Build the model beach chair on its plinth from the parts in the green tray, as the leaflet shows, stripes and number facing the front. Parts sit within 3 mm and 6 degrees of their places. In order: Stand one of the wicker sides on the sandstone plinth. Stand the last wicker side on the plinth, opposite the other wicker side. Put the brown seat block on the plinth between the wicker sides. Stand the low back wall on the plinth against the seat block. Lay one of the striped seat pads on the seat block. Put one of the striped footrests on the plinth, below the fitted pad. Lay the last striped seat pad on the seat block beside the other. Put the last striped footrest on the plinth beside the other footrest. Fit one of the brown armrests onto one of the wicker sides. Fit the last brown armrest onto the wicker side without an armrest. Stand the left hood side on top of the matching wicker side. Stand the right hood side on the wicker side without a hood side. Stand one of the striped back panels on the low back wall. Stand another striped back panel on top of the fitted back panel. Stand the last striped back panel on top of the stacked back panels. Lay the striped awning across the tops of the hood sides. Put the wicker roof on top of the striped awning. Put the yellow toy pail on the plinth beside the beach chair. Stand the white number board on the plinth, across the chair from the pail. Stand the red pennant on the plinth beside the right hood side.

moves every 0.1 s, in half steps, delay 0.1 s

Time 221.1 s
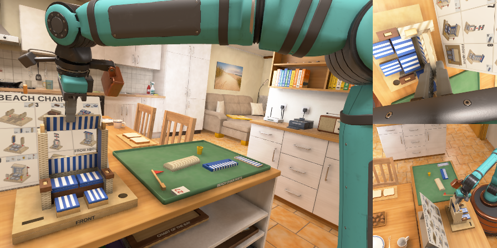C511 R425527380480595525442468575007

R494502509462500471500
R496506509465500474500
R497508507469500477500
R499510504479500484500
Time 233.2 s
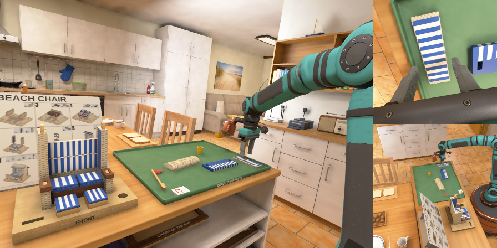C511 R579574477500600500423500436056

R500540498500504500500
R500536498
R500526498
R500514500
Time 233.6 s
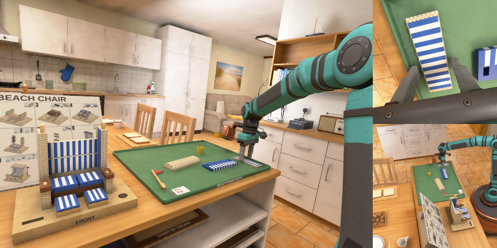C511 R579580477500600500422500437056

R500506498500500500460
R500502498500500500460
R502500498500500500460
R500498498500500500490
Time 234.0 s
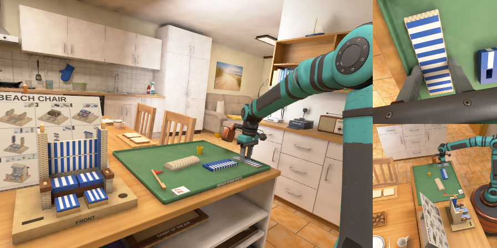C511 R579581477500600500422500437044

R500496498500500500490
R500482498500500500490
R499464492
R487442474500506500500
R474428448500514500500
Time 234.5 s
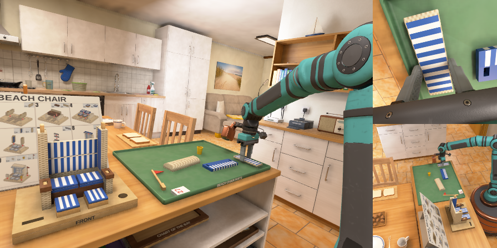C511 R579577476500600500422500438044

R449424414500524500500
R430426387500532500500
R412434368500538500500
R403442362500542500500
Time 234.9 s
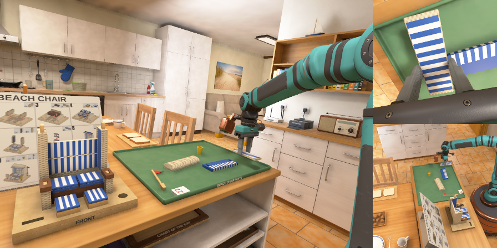C511 R569565461500600500413500450044

R394450359500544502500
R390456360500544502500
R385460363498546502500
R379462366498546502500
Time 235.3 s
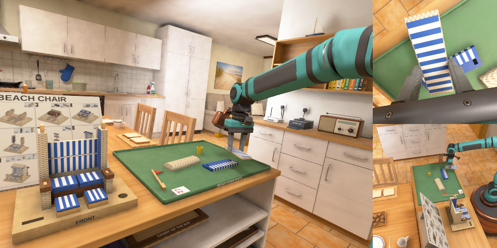C511 R552558439500600501404501473044

R374466371498546502500
R370468374498546500500
R367470377498546500500
R362472382498548502500
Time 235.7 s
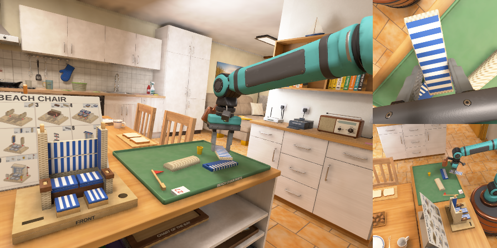C511 R532553418501600501400501499044

R358474384498548502500
R355476389498548502500
R352480394498546502500
R348480396498546502500
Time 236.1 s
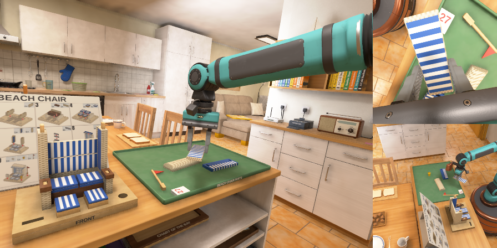C511 R509549401500600501403500525044

R343482401498546502500
R342484406498548502500
R337488411498546500500
R335490415498546500500
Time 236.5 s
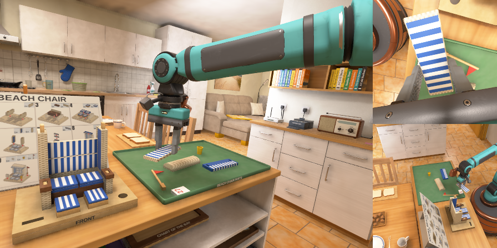C511 R484546386500600501413500550044

R333494422498546500500
R334496430498546502500
R344502440498542502500
R358508449498536502500
